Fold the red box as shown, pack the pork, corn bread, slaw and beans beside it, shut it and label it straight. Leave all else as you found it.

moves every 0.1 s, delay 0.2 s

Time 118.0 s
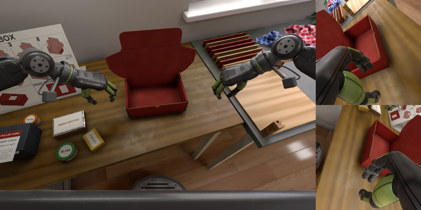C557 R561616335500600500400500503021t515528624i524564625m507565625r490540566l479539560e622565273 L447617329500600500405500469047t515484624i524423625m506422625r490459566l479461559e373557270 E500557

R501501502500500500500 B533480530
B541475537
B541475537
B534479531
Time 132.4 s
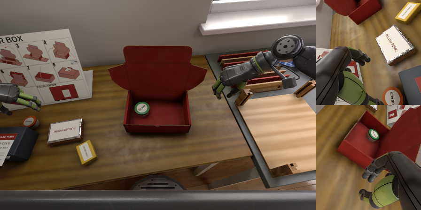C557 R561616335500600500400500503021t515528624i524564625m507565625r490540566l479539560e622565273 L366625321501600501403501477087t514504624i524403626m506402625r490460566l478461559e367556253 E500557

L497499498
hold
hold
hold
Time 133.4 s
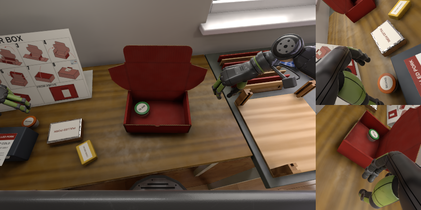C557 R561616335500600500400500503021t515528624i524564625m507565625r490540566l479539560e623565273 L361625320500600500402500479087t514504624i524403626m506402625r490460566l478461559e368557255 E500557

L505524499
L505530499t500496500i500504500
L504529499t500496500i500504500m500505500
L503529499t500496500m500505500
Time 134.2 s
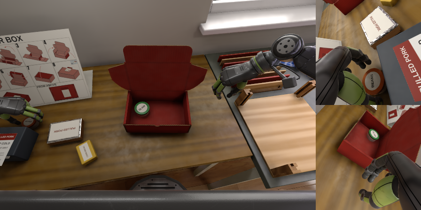C557 R561616335500600500400500503021t515528624i524564625m507565625r490540566l479539560e623565273 L364646320501600500402501479069t515496625i524411626m506412625r490460566l478461559e371566261 E500557

Lt500496500i500504500m500505500
Lt500496500i500504500m500505500
Lt500496500i500504500m500505500
L501498499t500496500i500504500m500505500
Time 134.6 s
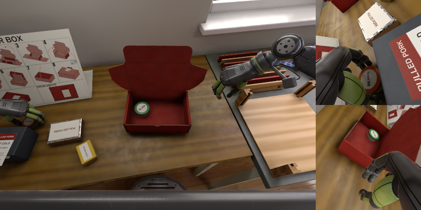C557 R561616335500600500400500503021t515528624i524564625m507565625r490540566l479539560e622565273 L363647320500600500402500479059t515491625i524416626m506418626r490460566l478461559e371567262 E500557

Lt500496500i500505500m500505500
Lt500496500i500505500m500505500
Lt500496500i500505500m500505500
Lt500496500i500506500m500505500
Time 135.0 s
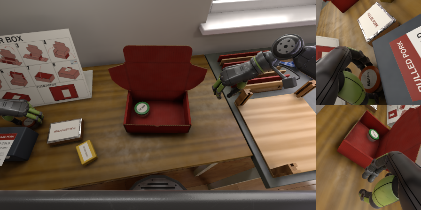C557 R561616335500600500400500503021t515528624i524564625m507565625r490540566l479539560e622565273 L363647320500600500402500479049t515487625i524421626m506424626r490460566l478461559e371567262 E500557

Lt500501500i500506500m500502500
Li500503500m500500499
Lt500495499m500502499
Lt501488499i499502499m500504499r500500497l501500498
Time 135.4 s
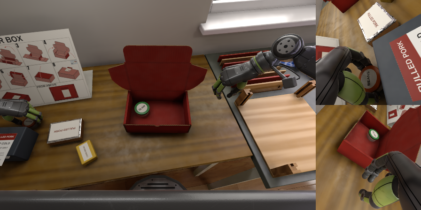C557 R561616335500600500400500503021t515528624i524564625m507565625r490540566l479539560e622565273 L363647320500600500402500479046t515487625i524426626m506427626r490460566l478461559e371567262 E500557

hold
Li499505499m500506499r500500497l501500497
Lr500500497
Li500506499l501500498
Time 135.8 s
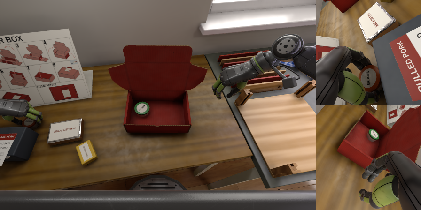C557 R561616335500600500400500503021t515528624i524564625m507565625r490540566l479539560e622565273 L363647320500600500402500479043t515484624i524425625m506427625r490460563l479461557e371567262 E500557

Lt500491499r500500497l500500498
L501498499
L501493499r500499497l500500498
L500485499
L500469499r500499497l500499498
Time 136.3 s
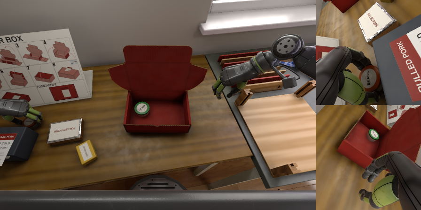C557 R561616335500600500400500503021t515528624i524564625m507565625r490540566l479539560e623565273 L364646320500600500402500479043t515484624i524426625m506428625r490460559l479461554e371566261 E500557

L501454499
L506448498
L513452498r500499499l500499499
L528467499500498500500
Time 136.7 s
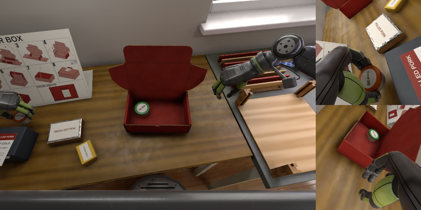C557 R561616335500600500400500503021t515528624i524564625m507565625r490540566l479539560e623565273 L364630320500600500402500479043t515484624i524426625m506428625r490459557l478460552e368559255 E500557

L542483500500496500500
L550493499500495500500r499499499l500499499
L551497499500495500500
L552498499500495499500
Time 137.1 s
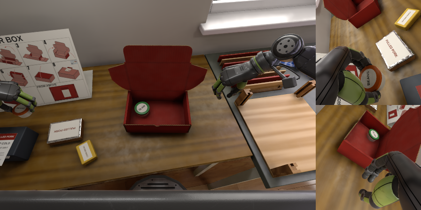C557 R561616335500600500400500503021t515528624i524564625m507565625r490540566l479539560e622565273 L380621321499600500403499474043t515485624i524426625m506428625r490458556l478459551e366554247 E500557

L552499499500495499500
L551499499500495499500
L551499499500495499500
L551498499500495500500e501501509
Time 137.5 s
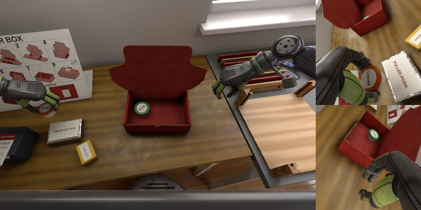C557 R561616335500600500400500503021t515528624i524564625m507565625r490540566l479539560e622565273 L402621321500600500406500467043t515485624i524426625m506428625r490457556l478458551e365554245 E500557

L552498499501495500500e501500513
L552498499501495499500
L551499499500495499500
L551499499500495500500
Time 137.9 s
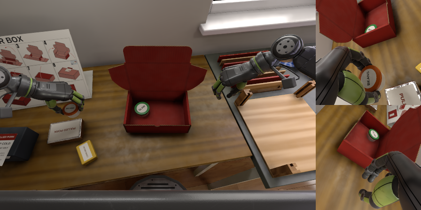C557 R561616335500600500400500503021t515528624i524564625m507565625r490540566l479539560e622565273 L425621321500600500408500460043t515485624i524426625m506428625r490457556l478458551e366555250 E500557

L551499499500495500500
L550499499500495499500
L550499499500495499500
L551499499500495500500
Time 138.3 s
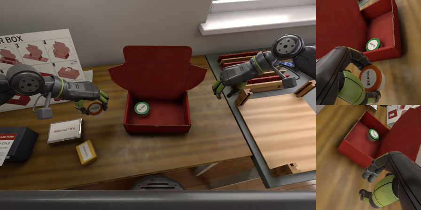C557 R560616335500600500400500503021t515528624i524564625m507565625r490540566l479539560e622565273 L447621321500600500411500454043t515485624i524426625m506428625r490457556l478458551e370559262 E500557

L551498499500495500500
L550498499500495500500e526511540
L550500499500495500500
L550502499500495499500
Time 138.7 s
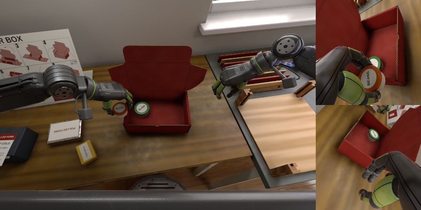C557 R560616335500600500400500503021t515528624i524564625m507565625r490540566l479539560e622565273 L469621321500600500415500447043t515485624i524426625m506428625r490457556l478458551e379564279 E500557

L546508500500495499500
L532524502501496500500
L517539503
L506547504
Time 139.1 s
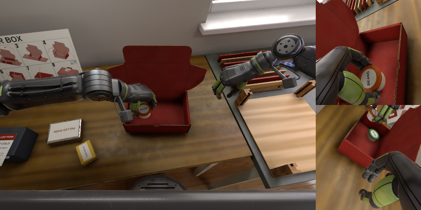C557 R560616335500600500400500503021t515528624i524564625m507565625r490540566l479539560e622565273 L488626322500600500419500442043t515485624i524426625m506428625r490457556l478458551e393573292 E500557

L500547504e507521495
L498533502
L498517500
L499506499
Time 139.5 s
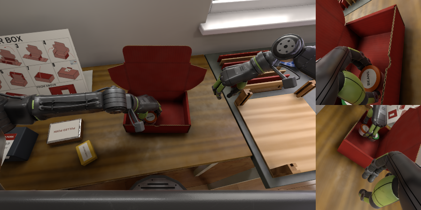C557 R560616335500600500400500503021t515528624i524564625m507565625r490540566l479539560e622565273 L490645324500600500419500442043t515485624i524426625m506428625r490457556l478458551e398582291 E500557

L499501499
hold
hold
hold
hold
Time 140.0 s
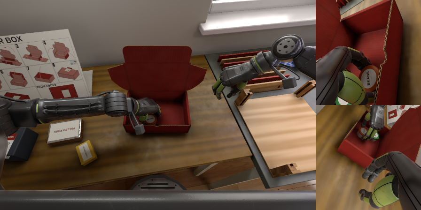C557 R560616335500600500400500503021t515528624i524564625m507565625r490540566l479539560e622565273 L490647324500600501419500442043t515485624i524426625m506428625r490457556l478458551e398583291 E500557

L498499499
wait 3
Lt500495500i500502500m500503499
Lt501500500i500501500m500501500
Lt500502500i500498500m500498500
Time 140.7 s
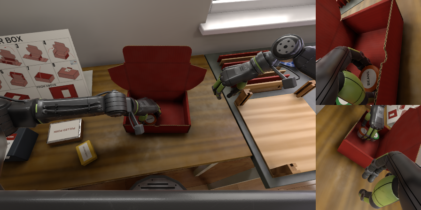C557 R560616335500600500400500503021t515528624i524564625m507565625r490540566l479539560e622565273 L489647324500600501419500442043t515485624i524426625m506428625r490457556l478458551e397583290 E500557

Lt500504500i500496500m500496500
Lt500509500i500488500m500485500r500501502l500501501
Lt500521500i500478500m500475500r500502506l501503503
Li499481500m500476500r500501504l501501504
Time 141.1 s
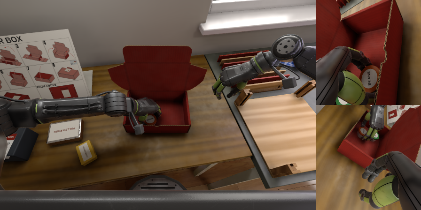C557 R560616335500600500400500503021t515528624i524564625m507565625r490540566l479539560e622565273 L489647324500600501419500442053t515489625i524421626m506422626r490458556l478458551e397583290 E500557

Li499486499r500501503l501501506
Lt500503499m500495499r500501505l501501505
Li500497500
Lr500500504l500501502
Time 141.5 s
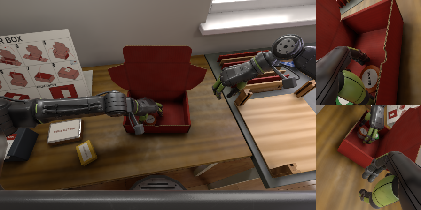C557 R560616335500600500400500503021t515528624i524564625m507565625r490540566l479539560e622565273 L489647324500600501419500442093t516508624i523400625m506399626r490460561l478460557e397583290 E500557

Ll500500501
L499488499l500500501
L499469499r500500501
L498455499
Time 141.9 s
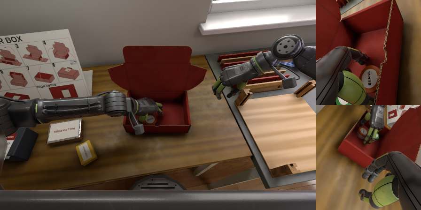C557 R560616335500600500400500503021t515528624i524564625m507565625r490540566l479539560e622565273 L489645324500600501419500442093t516508624i524399626m506399625r490460565l478461559e397582291 E500557

L498451498500499500500
L489458497499496500500e489477501
L475470495499491500500e480481490
L463483494500486500500e472488478
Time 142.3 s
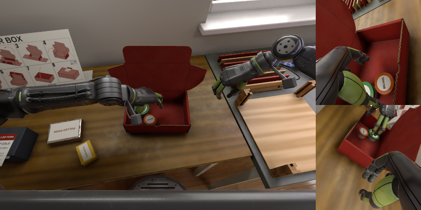C557 R560616335500600500400500503021t515528624i524564625m507565625r490540566l479539560e622565273 L487626323500600500420500439093t516508624i524399626m506399625r490460566l478461560e393573292 E500557

L457494493500484500500e471493471
L455500493500483500500e471494467
L455502493500483500500e473493465
L456502493500483500500e476491465
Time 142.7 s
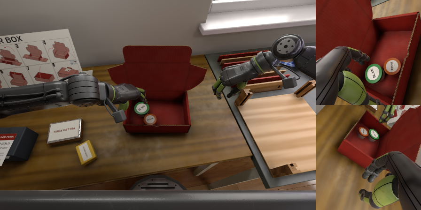C557 R560616335500600500400500503021t515528624i524564625m507565625r490540566l479539560e622565273 L470622321500600501437500423093t516508624i524399626m506399625r490460566l478461560e381569280 E500557

L456501493500483500500
L456502493499483500500
L456501493500483500500
L456501493500483500500
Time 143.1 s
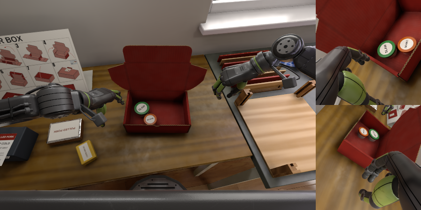C557 R560616335500600500400500503021t515528624i524564625m507565625r490540566l479539560e622565273 L451623318500600500459500409093t516508624i524399626m506399625r490460566l478461560e371564264 E500557

L456501493500483500500
L456502493500483500500
L456502493500483500500
L456501493500483501500
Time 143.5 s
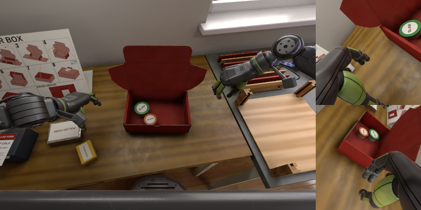C557 R561616335500600500400500503021t515528624i524564625m507565625r490540566l479539560e622565273 L432624315501600501484501401093t516508624i524399626m506399625r490460566l478461560e366557248 E500557

L456501493500483501500
L456501493500483500500
L456501493500483500500
L466501494500487500500
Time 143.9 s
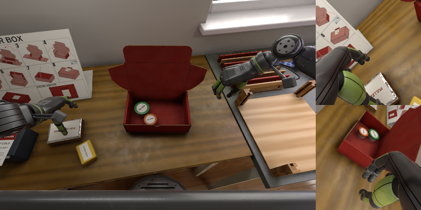C557 R561616335500600500400500503021t515528624i524564625m507565625r490540566l479539560e622565273 L412624313500600501510501400093t516508624i524399626m506399625r490460566l478461560e365549236 E500557

L484500496
hold
hold
L501499500
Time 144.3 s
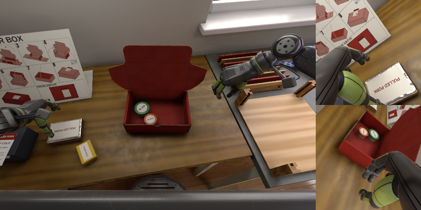C557 R561616335500600500400500503021t515528624i524564625m507565625r490540566l479539560e622565273 L403625311500600501521501402093t516508624i524399626m506399625r490460566l478461560e365546231 E500557

hold
L501506499t500505499i500495499m500494500
L502518499
L502527500500501500500
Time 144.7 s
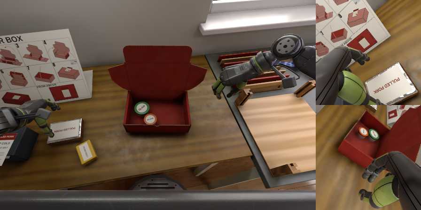C557 R560616335500600500400500503021t515528624i524564625m507565625r490540566l479539560e622565273 L403626311500600501521501402095t515509624i524398625m506398625r490460566l478461560e365546232 E500557

L502530500m500499500
L502530499
L501529499500501500500
L501524499
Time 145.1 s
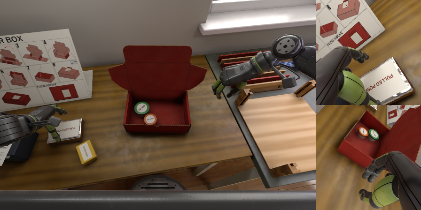C557 R561616335500600500400500503021t515528624i524564625m507565625r490540566l479539560e622565273 L404639311500600500520500402096t515513623i524394624m506394625r490460566l478461560e365552238 E500557

L501517499
L500509499
L500503499
hold
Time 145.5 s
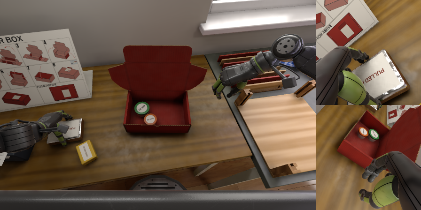C557 R561616335500600500400500503021t515528624i524564625m507565625r490540566l479539560e622565273 L404647311500600500519500402096t515513623i524394624m506394625r490460566l478461560e365555241 E500557

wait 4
L501499499
hold
hold
hold
Lt500495501i500508501m500505500
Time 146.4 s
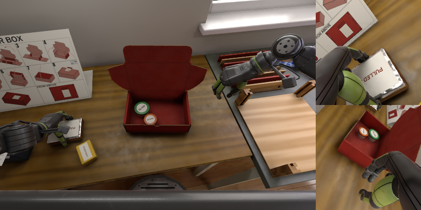C557 R561616335500600500400500503021t515528624i524564625m507565625r490540566l479539560e622565273 L404647311500600500519500402096t515513623i524394624m506394625r490460566l478461560e365556241 E500557

hold
Lt499495501i500507501m500505500
Lt499497501i500499500m500505500
Lm500505500
Lm500505500
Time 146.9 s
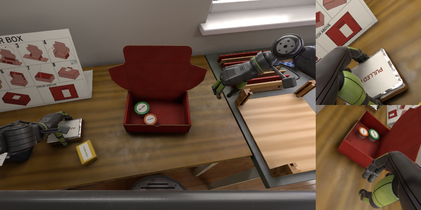C557 R561616335500600500400500503021t515528624i524564625m507565625r490540566l479539560e622565273 L404647311500600500519500402093t515508624i524401625m506400625r490460566l478461560e365556241 E500557

Lt500499500m500501500
L500499500t501495501i500504501m500502500
Lt501490502i500506501m500504500r500500497l501499498
Lt500489502i500507501m500505500
Lt500489502m500506500l501499497
Li500505501m500506500r500500497l501500497
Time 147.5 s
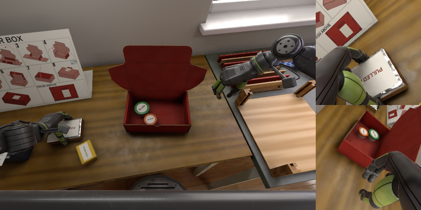C557 R561616335500600500400500503021t515528624i524564625m507565625r490540566l479539560e622565273 L404647311500600500519500402088t515505625i524402626m506403625r490460565l479461559e365556241 E500557

Lm500506500
Lt500492501r500500497l500500498
Lr500500497l500500498
hold
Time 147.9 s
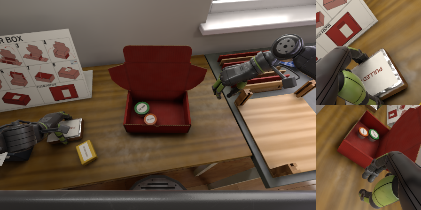C557 R561616335500600500400500503021t515528624i524564625m507565625r490540566l479539560e622565273 L404647311500600500519500402085t515503625i524403626m506404625r490460561l479460555e365556241 E500557

Lr500499497l500499498
hold
hold
L500493499r500499499l500499498
L500484499
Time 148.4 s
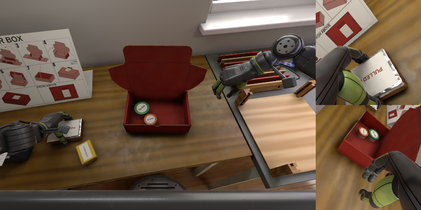C557 R561616335500600500400500503021t515528624i524564625m507565625r490540566l479539560e622565273 L404647311500600500519500402085t515503625i524403626m506404625r490459557l478459552e365556241 E500557

L500469499
L502455499t499493501r500499499
L505449499500502500500
L510452500500505500500
